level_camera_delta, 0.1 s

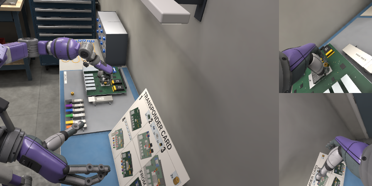R -60 401 309, 72 27 64, 57 30 -76, 96, tips 15 -12 123, 21 106 124, 4 106 125, -13 107 122. L -110 761 1044, -1 100 0, -99 -1 -13, 6, tips 13 -31 124, 17 -61 124, 7 -44 63, -10 -41 56. Base. Camera 815, 7 61 79, 99 -11 0

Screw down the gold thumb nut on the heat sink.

R500500500 L501500501500450500496t503493499i499503500m500500510r500501509 B500500500
